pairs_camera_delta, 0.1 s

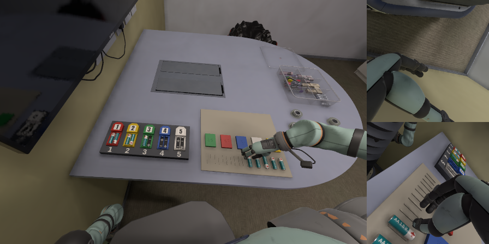R 257 135 558, -10 57 82, -99 -10 -5, 19, tips 12 24 104, 18 55 105, 3 56 105. L -342 598 608, -35 78 -52, -16 -59 -79, 81, tips 13 10 103, 18 -89 104, 3 -90 105. Base. Head -17 46. Camera 1327, 5 -58 -81

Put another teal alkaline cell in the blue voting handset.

R: position x=+14 y=+11 z=+12 rotation rx=-0.1 ry=+0.7 rz=+0.2 grip=+1 thumb thumb_x=+0 thumb_y=+0 thumb_z=+0 index index_x=+0 index_y=+0 index_z=+0 middle middle_x=+0 middle_y=+0 middle_z=+0 | L: position x=+0 y=+0 z=+0 rotation rx=+0.0 ry=+0.1 rz=-0.1 | base forward=+0 left=+0 turn_left=+0.0
